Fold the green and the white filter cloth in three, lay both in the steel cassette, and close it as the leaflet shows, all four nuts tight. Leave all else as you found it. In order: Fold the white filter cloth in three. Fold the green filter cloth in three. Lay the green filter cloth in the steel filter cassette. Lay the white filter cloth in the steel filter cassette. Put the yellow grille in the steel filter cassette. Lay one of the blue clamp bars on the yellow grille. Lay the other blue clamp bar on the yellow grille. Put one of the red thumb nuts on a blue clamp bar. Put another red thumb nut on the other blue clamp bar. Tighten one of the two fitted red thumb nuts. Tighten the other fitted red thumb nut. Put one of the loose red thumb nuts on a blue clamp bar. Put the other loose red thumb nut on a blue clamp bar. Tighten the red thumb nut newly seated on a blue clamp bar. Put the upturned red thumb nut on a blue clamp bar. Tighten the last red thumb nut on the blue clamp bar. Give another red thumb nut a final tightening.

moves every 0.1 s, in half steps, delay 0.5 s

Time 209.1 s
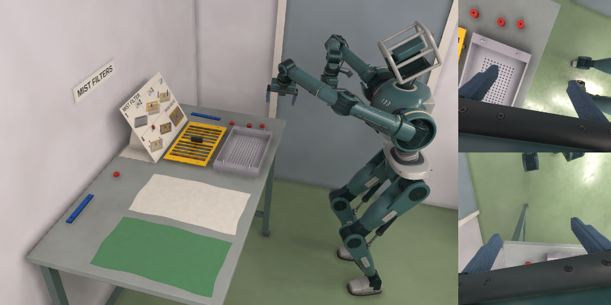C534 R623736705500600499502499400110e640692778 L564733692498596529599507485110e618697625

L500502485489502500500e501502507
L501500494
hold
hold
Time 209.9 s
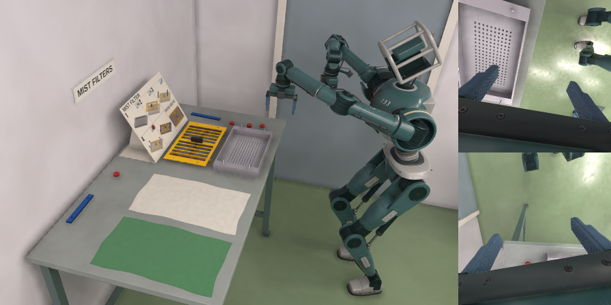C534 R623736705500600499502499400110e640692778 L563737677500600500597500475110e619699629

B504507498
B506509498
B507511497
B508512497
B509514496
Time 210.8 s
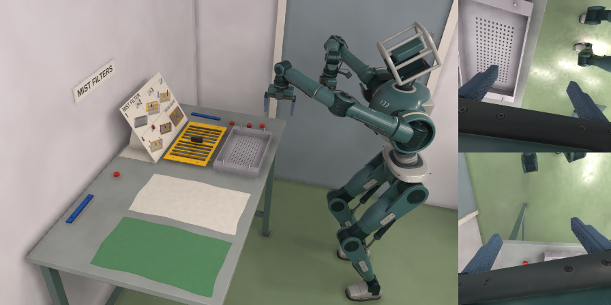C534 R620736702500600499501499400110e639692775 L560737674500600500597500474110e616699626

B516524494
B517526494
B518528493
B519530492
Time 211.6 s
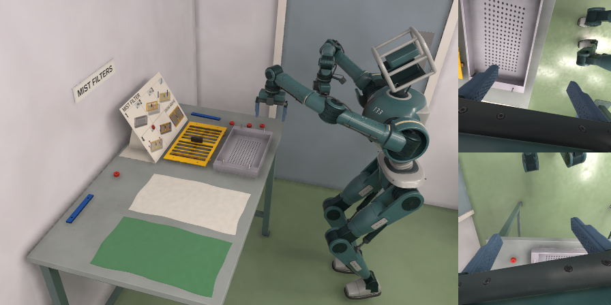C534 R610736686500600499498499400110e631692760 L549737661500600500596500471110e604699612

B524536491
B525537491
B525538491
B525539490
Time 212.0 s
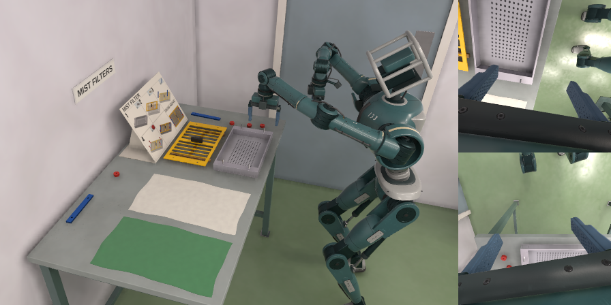C534 R602736675500600499496499400110e625692749 L541737651500600500595500469110e594699601

B526540490
B526540490
B527541490
B527541490
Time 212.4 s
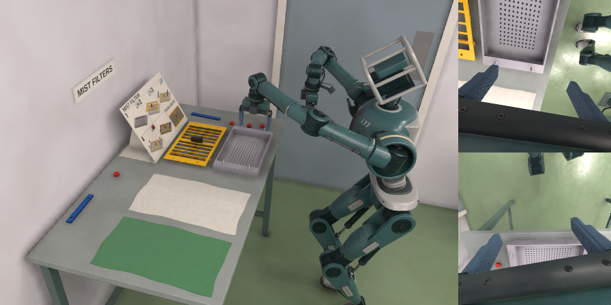C534 R592736662500600499493499400110e617692735 L530737640500600500594500466110e583699589

B528541489
B528541489
B527542489
B527542490
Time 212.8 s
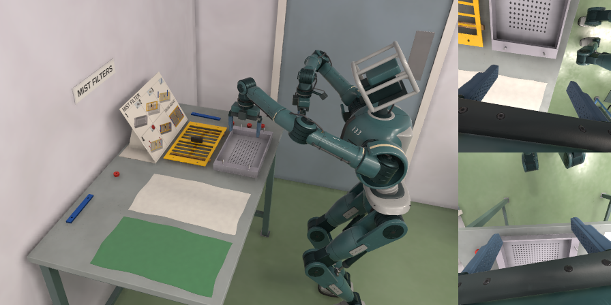C534 R581736649500600499490499401110e608692721 L519737628500600500593500464110e570699575

B527542490
B527541490
B527541490
B527541490
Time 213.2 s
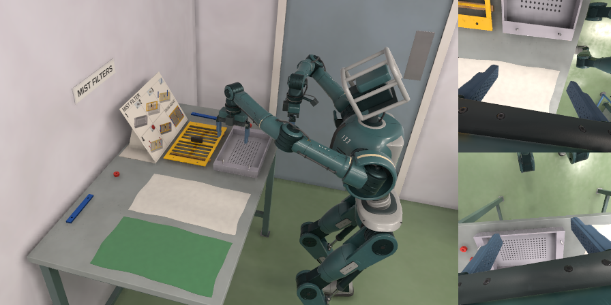C534 R569736635500600499487499401110e598692706 L506737616500600500592500461110e556699562

B526540490
B526539490
B525538490
B525537490
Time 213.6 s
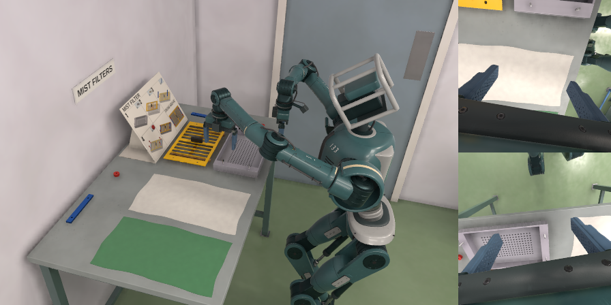C534 R557736621500600499484499401110e588692692 L493737604500600500591500458110e541699549

B524536491
B523536491
B522535492
B522533492
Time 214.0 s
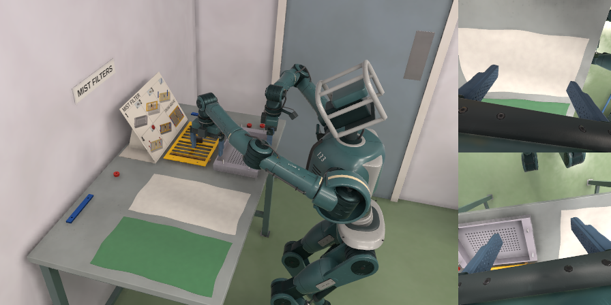C534 R545736609500600499481499402110e578692678 L481737594500600500589500455110e527699537

B521531492
B520529492
B518528493
B517527493
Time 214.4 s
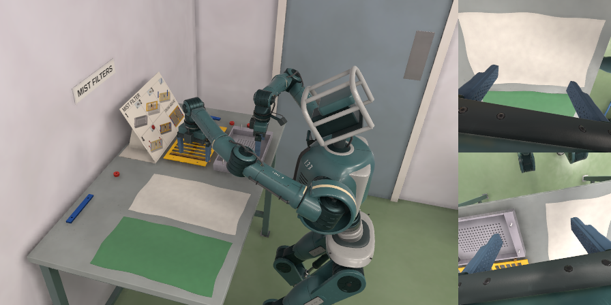C534 R533736598500600499478499402110e568692666 L469737584500600500588500453110e513699526

B516526494
B516524494
B514521495
B513519495
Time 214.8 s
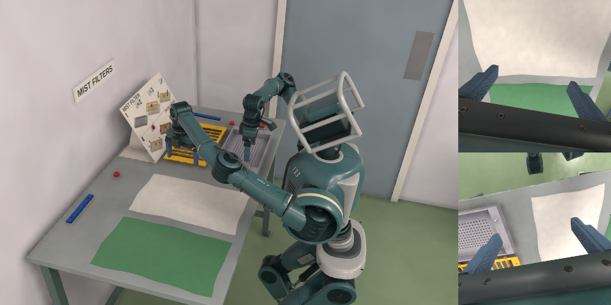C534 R523736589500600499476499403110e560692656 L458737577500600500587500451110e501699517

B511517496
B510516496
B509514497
B508511497
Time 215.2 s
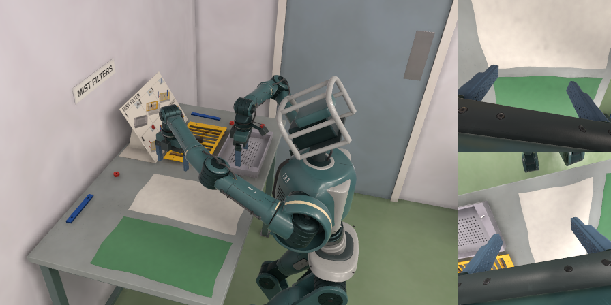C534 R515736581500600499474499403110e553692647 L450737570500600500586500449110e492699510

B506509497
B504507498
B503505499
B502503500
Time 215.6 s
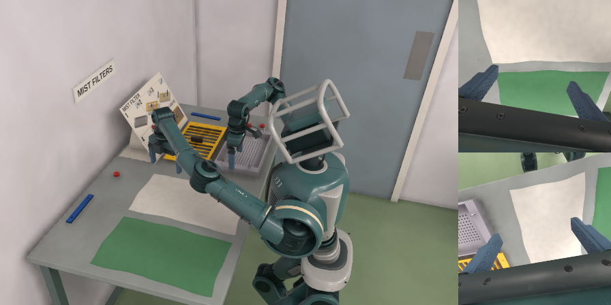C534 R510736576500600499473499404110e548692642 L444737566500600500586500448110e485699505

hold
hold
hold
R478512514498520499494 L501524498503494499488
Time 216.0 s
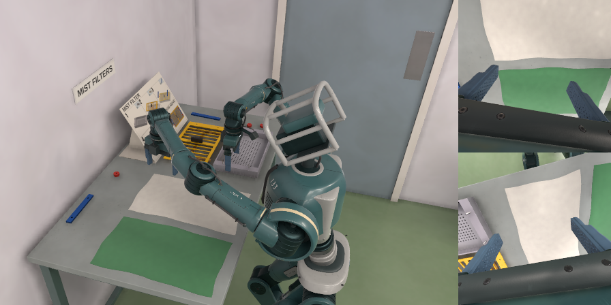C534 R507736574500600499473499404110e545692639 L442737564500600500585500448110e481699502

R455526533496542498487 L500550496505488498475
R437536544495556498500 L498568495508484497500
R431538548495564498491 L500570496509482495470
R427540551496566498500e492518503 L502570495509482495500
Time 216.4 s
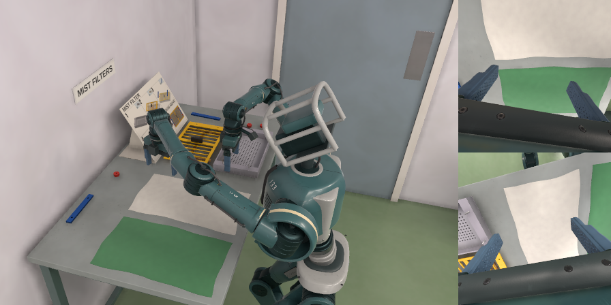C534 R506736574500600499473499404110e544692638 L441737564500600500585500448110e480699502

R426542553496568498493e489514500 L502570495509482495477
R425540550496568498500e486514498 L500566496508482497500
R425540550495568498492e484516497 L500558496506484496500
R425540550495566498500e477514492 L501536498
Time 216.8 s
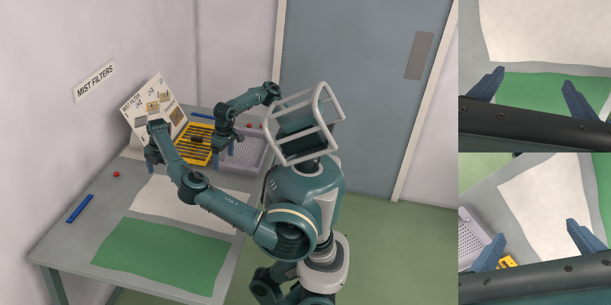C534 R496742580501600496445498417093e544696640 L441747563501600504590501456088e476703496

R425542552496568498492
R425540552496566498500
R427540551496566498495
R434536545496560500500
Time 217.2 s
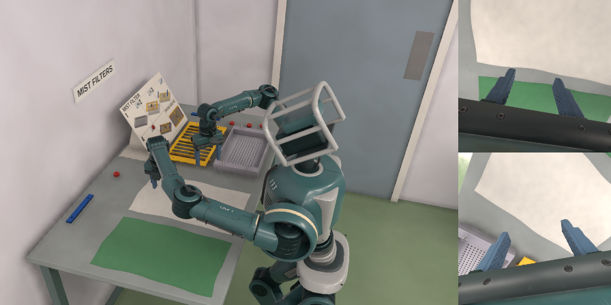C534 R481750591501600493412498453078e542699640 L441761562503599510595501468060e471711489

R444530537497550501500
R466516522497530501500
hold
hold
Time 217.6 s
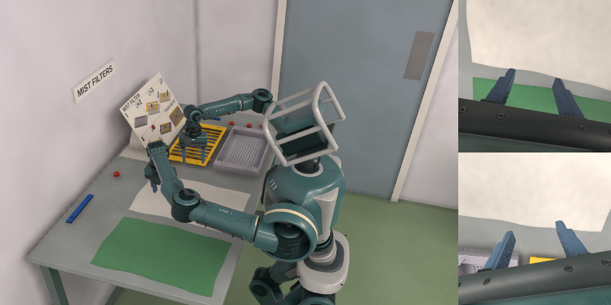C534 R465759602499599490400499500061e536703638 L441764562504599511595500470060e470714487

hold
hold
hold
R496514500 L498516499
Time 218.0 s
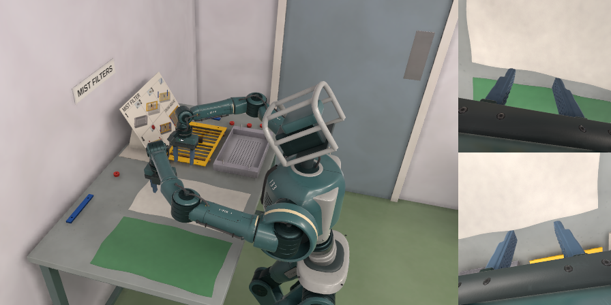C534 R456764608497599488405501530061e531706635 L441764562504599511595500470060e470714488

R490542502 L493542501
R488572503503500499500 L488572503
R483590503 L485590504
R486586502 L486586502
R490568502 L490568502
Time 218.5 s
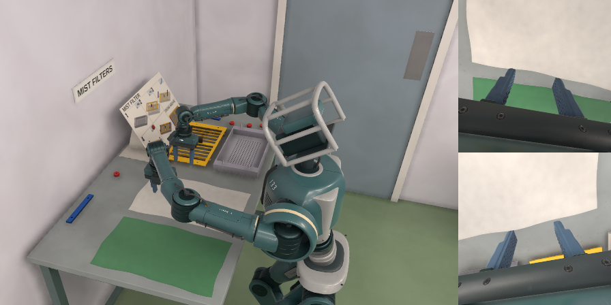C534 R456764608496599488405500530061e531706635 L441764562504599511595500470060e470714488

R495552502 L495552502
R497542501 L498542499
R498534499 L498532499
R500520500 L500520500
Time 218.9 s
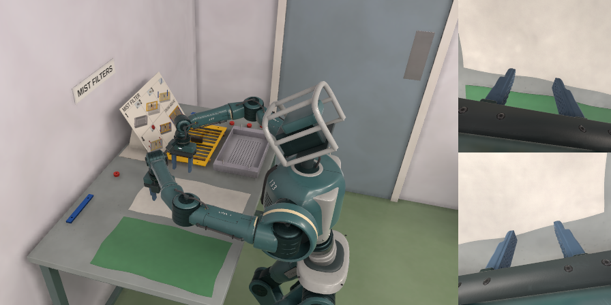C534 R453777609496599489405500530061e528712634 L439777563504599511595500470060e471721489

R499512502
R497512501 L501516498
R497514501501500498497 L501512498
R499514502500498500509
